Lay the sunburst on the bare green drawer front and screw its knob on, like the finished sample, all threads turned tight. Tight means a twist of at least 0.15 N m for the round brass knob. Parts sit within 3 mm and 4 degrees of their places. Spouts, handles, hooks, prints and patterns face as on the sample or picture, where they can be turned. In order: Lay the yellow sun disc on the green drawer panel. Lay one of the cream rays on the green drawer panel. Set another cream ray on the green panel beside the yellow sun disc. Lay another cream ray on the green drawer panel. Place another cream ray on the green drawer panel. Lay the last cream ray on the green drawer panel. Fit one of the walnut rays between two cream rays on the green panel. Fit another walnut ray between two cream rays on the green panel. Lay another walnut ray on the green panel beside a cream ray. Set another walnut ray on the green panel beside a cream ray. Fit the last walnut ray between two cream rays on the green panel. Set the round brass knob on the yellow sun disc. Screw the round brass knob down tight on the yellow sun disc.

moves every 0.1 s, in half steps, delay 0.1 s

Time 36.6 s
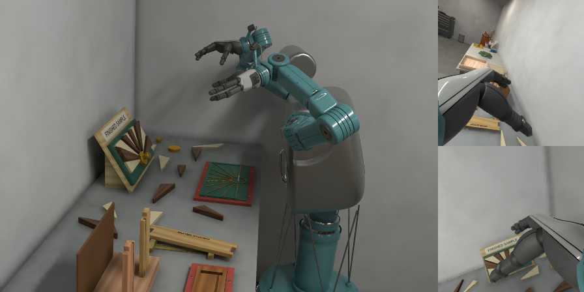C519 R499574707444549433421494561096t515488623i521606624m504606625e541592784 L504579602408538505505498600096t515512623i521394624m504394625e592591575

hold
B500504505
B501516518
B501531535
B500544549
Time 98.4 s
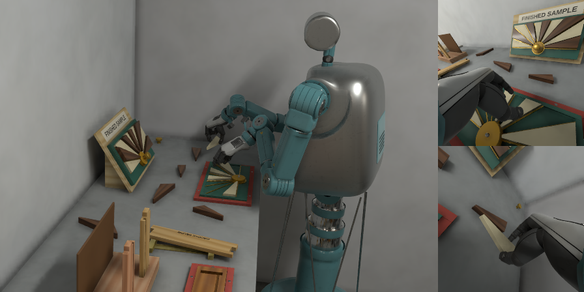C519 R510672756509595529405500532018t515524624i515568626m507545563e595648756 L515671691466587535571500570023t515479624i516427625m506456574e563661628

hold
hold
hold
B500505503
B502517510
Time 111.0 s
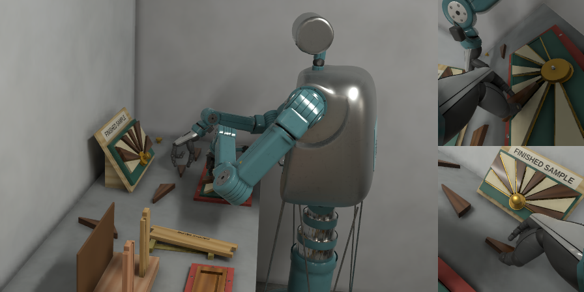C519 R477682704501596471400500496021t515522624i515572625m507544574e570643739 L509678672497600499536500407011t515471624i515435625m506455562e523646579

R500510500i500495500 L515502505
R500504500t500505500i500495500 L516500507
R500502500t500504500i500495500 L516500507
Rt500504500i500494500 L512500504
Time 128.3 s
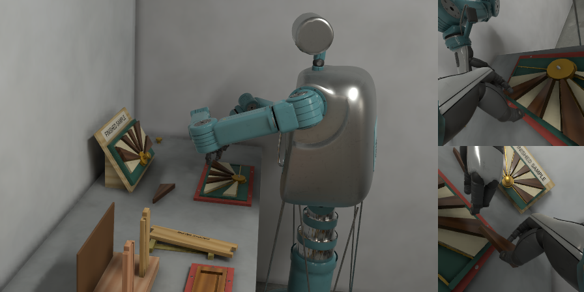C519 R518670727499600503400499496015t515525624i515565625m506544563e606638761 L507671696490599506450500413029t515483625i515423626m506456574e500616601

R561512438 L472502470502464508500
R549518449 L472500470502464508500
R534522468 L474500472502464508500
R519524481 L472500473502464508500
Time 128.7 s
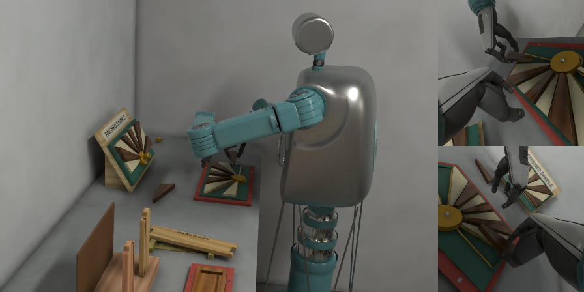C519 R531673715499600503400500495015t515525624i515565625m506544563e612641758 L501671689483598505475500403029t515483625i515423626m506456574e500616592

R508516493 L471502471501464509500
L472502470501464509500
L474500472501464509500
L472500473499464510500
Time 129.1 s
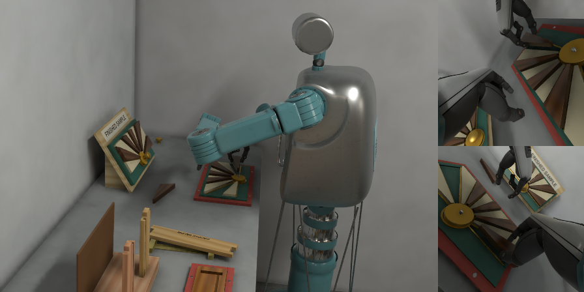C519 R532675713500600503400500495015t515525624i515565625m506544563e613642758 L494671683476597500502500400029t515483625i515423626m506456574e501619586

L472500473498464508500e504506491
Rt500510498m500501500 L472500473498462508500
L471500471498464508500
L472500473496464509500
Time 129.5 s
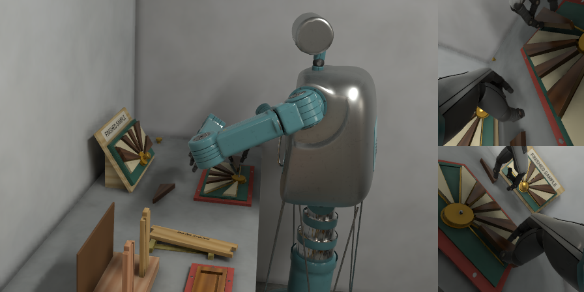C519 R532675713500600503400500495015t515525624i515565625m506545563e613642758 L488671676471595492529500404029t515483625i515423626m506456574e502621584

L472500473496464509500
L472502473495464508500
L472502473495464508500
L470500474494464509500
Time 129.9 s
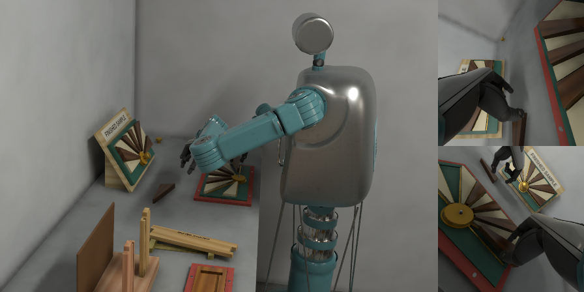C519 R532675713500600503400500495015t515525624i515565625m506545563e613642758 L482671670469593481553500415029t515483625i515423626m506456574e503624586

L470500474492464507500
L472500473494464506500
L472502473494464506500e499498517
L470500474492464507500
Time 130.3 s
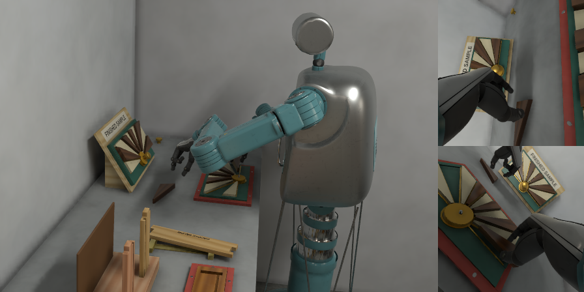C519 R532675713500600503400500495015t515525624i515565625m506545563e613642758 L476671663472591469574500433029t515483625i515423626m506456574e504624589

L467500473491464505500
L470502474491466505500
L469506472491466505500
L470510474493466504500
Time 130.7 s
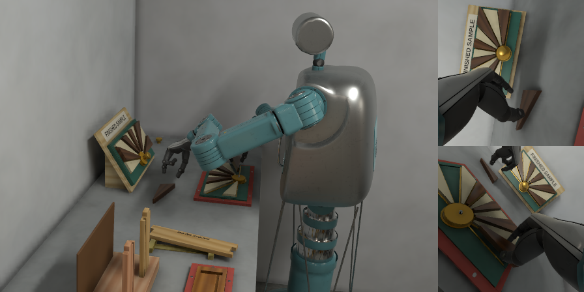C519 R532675713500600503400500495015t515525624i515565625m506545563e613642758 L469671657478587457589500455029t515483625i515423626m506456574e504625594

L474518476492468502500
L479524480494474501500
L487518489497486502500
L495506496
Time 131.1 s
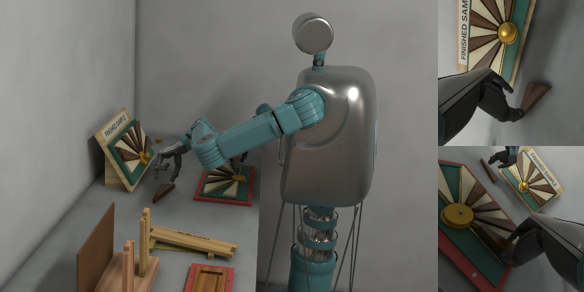C519 R532675713500600503400500495015t515525624i515565625m506545563e613642758 L464675652487585449597499475029t515483625i515423626m506456574e505626598

hold
L500500500500500500500
hold
R500502500 L500504500
R499512498 L500518500
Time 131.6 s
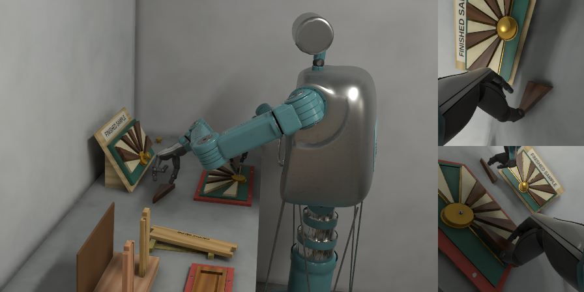C519 R532675713500600503400500495015t515525624i515565625m506545563e613642758 L464675652487585449597500475029t515483625i515423626m506456574e505626598

R498520497502500499500 L500536500
R500518496 L501538502
R500510496 L501528502t500496500i500504500
R499504491 L500516500t500494500i500506500
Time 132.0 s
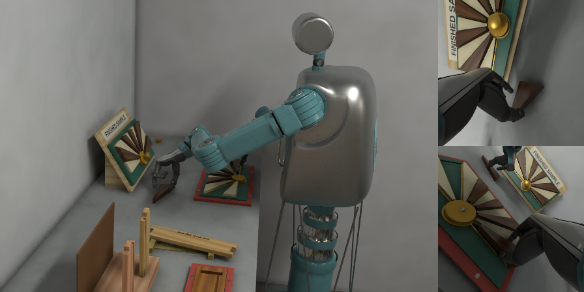C519 R532679713500600504400500495015t515525624i515565625m506545563e613643756 L464682652487585448597500475028t515483625i515424626m506456574e507629599

R501502486 L500510500t500494500i500506500
R501500483 Lt500495500i500507500
R501500483498500501500 L500502500t500495500i500507500
R500500488 Lt500495500i500507500
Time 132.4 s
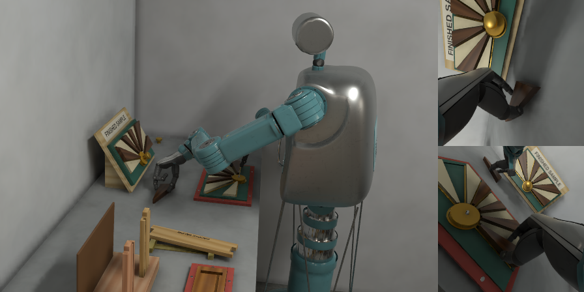C519 R532679709500600504400500495015t515525624i515565625m506545563e613645754 L464684652487585449597500475019t515477625i515431626m506456574e507629599

R500500493 Lt500497499i500504499
R500500496497500499500 Lt500493498i501508497m500500498
R500500500t500508498i501493498 Lt501489497i502511496m500500497
Rt501503500i501498500 Lm500500497
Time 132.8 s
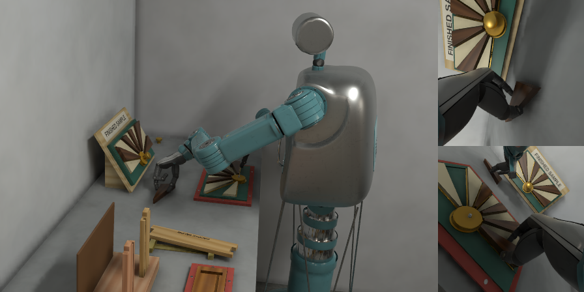C519 R532679708500600502400500495015t514526624i515566625m506545563e613645754 L464684652487585449597500475017t515477624i515433625m507456572e507630599

Rt501499500i500501500 Lt501488498m500500497
Rt501498500i500501500 Lm500500497
Rt500498500i500502500 Lm500500497
Rt500498500i500502500
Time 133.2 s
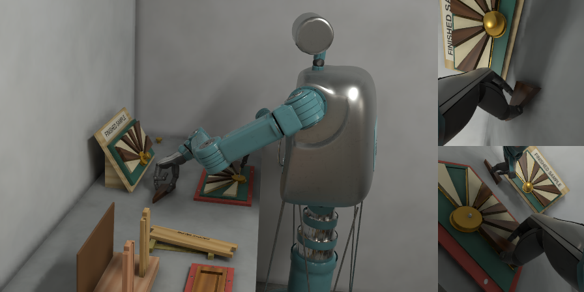C519 R532679708500600502400500495018t515523624i515567625m506545563e613645754 L464684652487585449597500475017t515476625i516432625m507456569e507630599

Rt500496500i500506500m500499502 Li501511498m500500497
Rt500497500i500506500m500499505
Ri500506500m500500506
Ri500502500m500500506 Lm500500497
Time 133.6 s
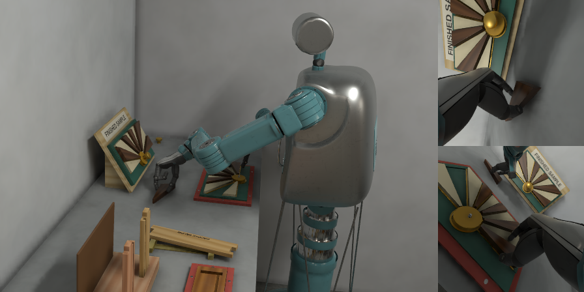C519 R532679708500600502400500495024t515520624i515573625m506544567e613645754 L464684652487585449597500475017t515476625i516432626m507456566e507630599

Rm500500506 L500498500
Ri500499500m500499505 L502480499500502500500e490488495
R500496500 L504462500500506500500m500499499e485480486
R500484500 L510450501500518500500
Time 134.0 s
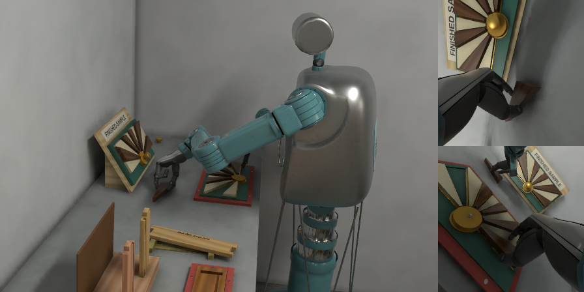C519 R532679708500600502400500495024t514520624i515574625m506544573e613645754 L464680652486585449596500473017t515476625i516432626m507456563e506627598

R498470501499498503500m500500501 L517450501500530500500
R486460508502496511500 L522460498500536500500
R475458517505496520500 L524474497500538500500
R464464526506494529500 L522486498500540500500
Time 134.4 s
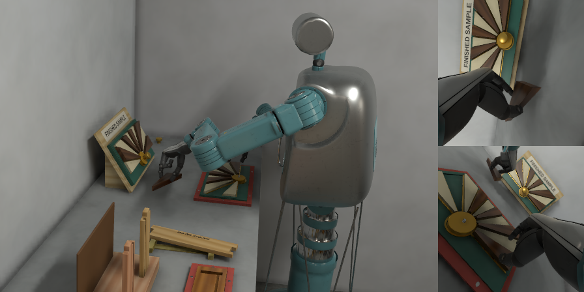C519 R529671710492600504401492493024t515520624i515574625m506544574e612643756 L468671652473585454587500450017t515476625i516432626m507455563e503624588

R458472530506492534500 L522492498500540500500
R457480533508490537500 L522496498499538498500
R456484531508490537500 L522498498501538497500e499484456
R458486530507490535500 L522498498502538499500e501482455
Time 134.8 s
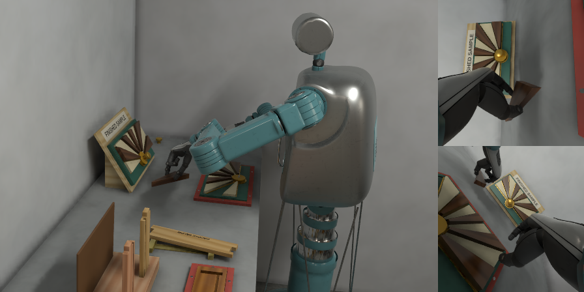C519 R519666717466594507407468485024t515520624i515573625m506544574e617640759 L473670652462585464568500427017t516476625i516432626m507455563e503622579

R463486527505490532500 L522500498500538500500e502482457
R477492516502494520500 L522500498500540500500
L521500497499540498500
L521500497501538497500
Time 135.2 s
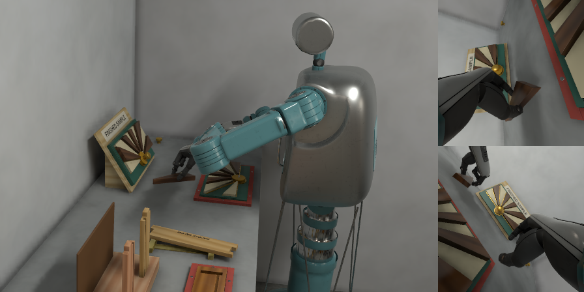C519 R513664721452588507413455480024t515520624i515573625m506544574e619638760 L477670652453585477544500410017t515476625i516432626m507455563e504618569

L521500497502538499500
L520500498500540500500
L520500498500540500500
L520500498500538500500
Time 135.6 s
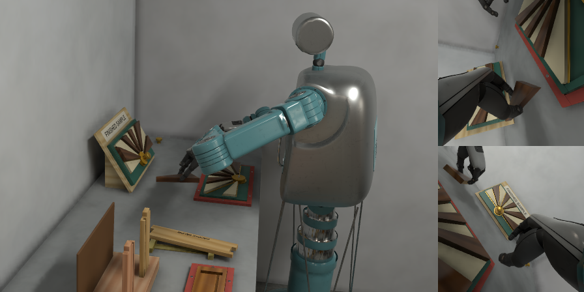C519 R513664721452588507413455480024t515520624i515573625m506544574e619639760 L482670652448585492516500401017t516476625i516432626m507455563e506614561

L521500497499538498500
L520500498499538498500
L520500498502540499500
L520500498502540499500
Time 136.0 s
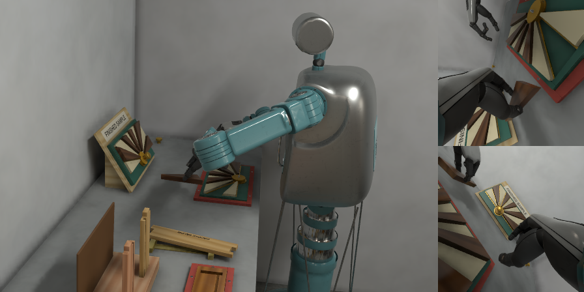C519 R513664721452588507413455480024t515520624i515573625m506544574e619639760 L486670652448585507487500401017t516476625i516432626m507455563e507609556

L519500496499538498500e491458494
L520500498499538498500e487452501
L520500498499540498500
L520500498499540498500
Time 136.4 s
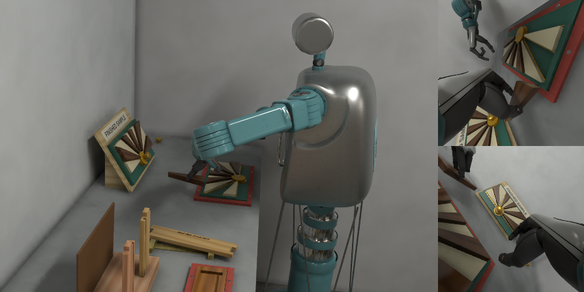C519 R513664721453588507413455480024t515520624i515573625m506544574e619639760 L491670652453586521459500409017t516476625i516432626m507455563e504599555

L518500499500538500500
L513500499500532500500
L508500498498524501500e485452533
L506500499498520501500e499498503
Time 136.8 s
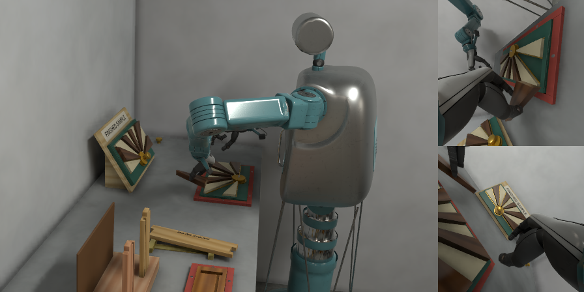C519 R513664721452588508413455480024t515520624i515573625m506544574e619639760 L493670652459585532439500421017t515476625i516432626m507455563e500586561

L513502499499522498500
L517502497499530498500
L520500498499538498500
L518498499500540500500
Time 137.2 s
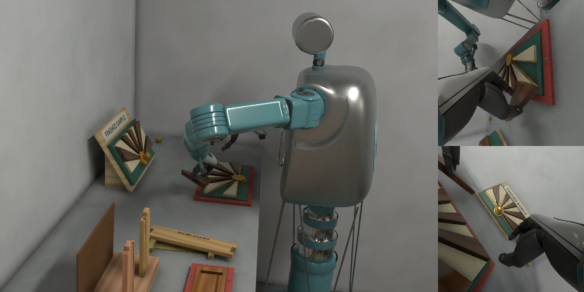C519 R513664721453588507413455480024t515520624i515573625m506544574e619638760 L497670652467586539423500436017t516476625i516432626m507455563e502594558

L519498500500540500500
L519500500500540500500
L516500500500540500500
L516500500500540500500
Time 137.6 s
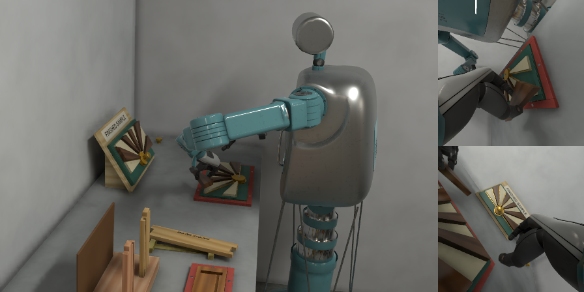C519 R513664721453588507413455480024t515520624i515573625m506544574e619638760 L501670652480586547408500461017t516476625i516432626m507455563e502599560

L516500500500540500500
L517500501500538500500e487502529
L519500500499538498500e486500532
L516500500498540501500e487502533
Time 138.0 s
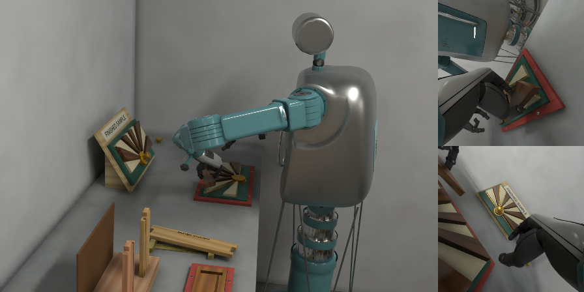C519 R513664721453588507413455480024t515520624i515573625m506544574e619639760 L506670652495586551401500489017t516476625i516432626m507455563e500600566

L516500500498540501500e489502537
L517502501500538500500e489500539
L517502501500538500500e491504538
L517504501498538501500e492506540
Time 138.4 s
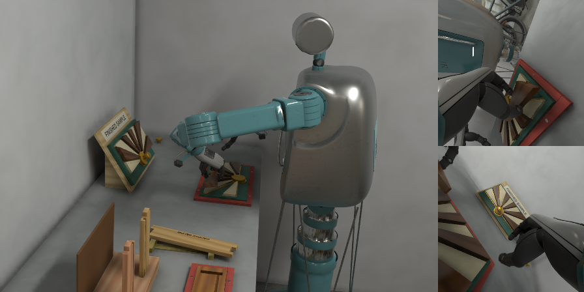C519 R513664721453588508413455480024t515520624i515573625m506544574e619639760 L510670653510586550402500519017t516476625i516432626m507455563e497601574

L517506501498538501500e493504542
L517510501500540500500e492506545
L515514502500538500500e494508544
L513522502498530501500
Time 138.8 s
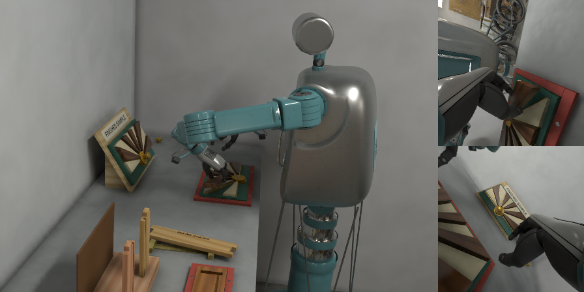C519 R513664721453588507413455480024t515520624i515573625m506544574e619639760 L514672653523586545411500546017t516476625i516432626m507455563e496602583

L510524501498520501500
L505516501
L503504501500502500500
L500500500
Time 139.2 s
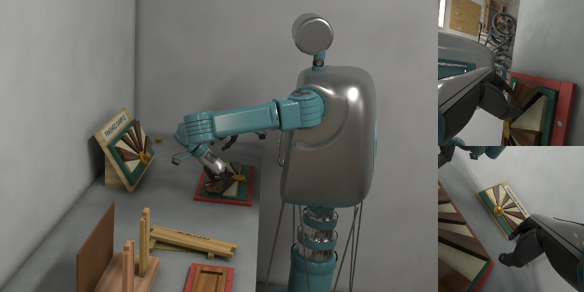C519 R513664721453588507413455480024t515520624i515573625m506544574e619639760 L515675653527587542416500554017t516476625i516432626m507455563e496604586

hold
hold
Rt500495501i501506501m500500506
Rt500485502i501517502m499508528
Rt501474500i503526500m497534546
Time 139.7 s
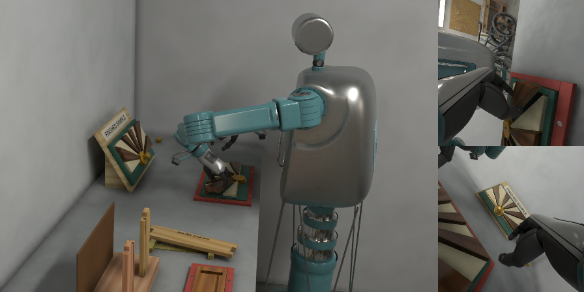C519 R513664721453588507413455480027t514518625i516577626m506543578e619639760 L515675653527587542416500554017t516476625i516432626m507455563e496604586

Rt501473498i506522499m498559543
Ri505515497m501554523
Ri505508498m502533505
Rt500497499m502513499
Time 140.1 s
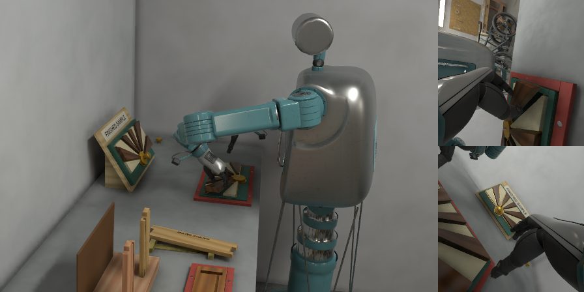C519 R513664721453588507413455480096t515490624i521602626m505599626e619639760 L515675653527587542416500554017t516476625i516432626m507455563e496604586

hold
hold
hold
Rt500508501i500496501m500496500 L502510499
